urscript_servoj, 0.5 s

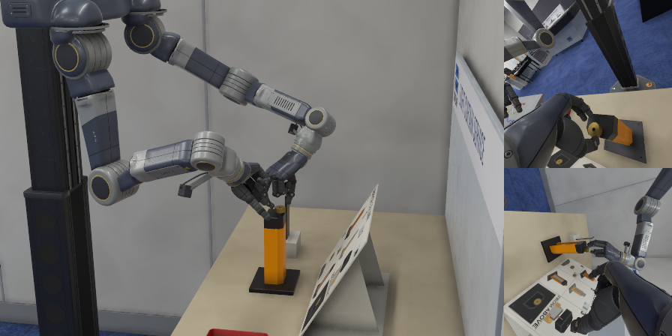R joints 15 15 7 93 51 -98 -127, 490 -191 313, 63 16 -76, -24 97 0, 59, tips 15 -4 124, 16 97 126, 6 43 74, -10 40 66, -21 39 59. L joints 10 60 -74 39 92 -94 -119, 484 68 239, 0 0 -100, 81 59 0, 37, tips 15 -21 124, 24 -73 125, 6 -74 125, -10 -40 66, -21 -40 59. Torso joints 801. Base. Camera 773 -1722 871, -19 94 -29, 98 19 -1
servoj([0.2596, 0.2700, 0.1293, 1.6270, 0.8933, -1.7112, -2.2249]) # right
rq_move(98) # right
set_thumb([0.015, -0.004, 0.124]) # right
set_index([0.016, 0.097, 0.126]) # right
set_middle([0.006, 0.043, 0.074]) # right
set_ring([-0.010, 0.040, 0.066]) # right
set_little([-0.021, 0.039, 0.059]) # right
servoj([0.1812, 1.0532, -1.2936, 0.6782, 1.6065, -1.6396, -2.0712]) # left
rq_move(156) # left
set_thumb([0.015, -0.021, 0.124]) # left
set_index([0.024, -0.073, 0.125]) # left
set_middle([0.006, -0.074, 0.125]) # left
set_ring([-0.010, -0.040, 0.066]) # left
set_little([-0.021, -0.040, 0.059]) # left
set_torso([0.801])
set_base([0.000, 0.000, 0.0000])

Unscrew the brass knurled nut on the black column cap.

servoj([0.2605, 0.2689, 0.1299, 1.6286, 0.8941, -1.7123, -2.2255]) # right
rq_move(99) # right
set_thumb([0.015, -0.004, 0.125]) # right
set_ring([-0.010, 0.041, 0.066]) # right
set_little([-0.021, 0.039, 0.060]) # right
servoj([0.1540, 1.0330, -1.2891, 0.6180, 1.5951, -1.6125, -2.1160]) # left
rq_move(159) # left
set_thumb([0.015, -0.020, 0.124]) # left
set_index([0.023, -0.073, 0.125]) # left
set_middle([0.006, -0.073, 0.125]) # left
set_little([-0.021, -0.040, 0.060]) # left
set_base([0.000, 0.000, -0.0001])
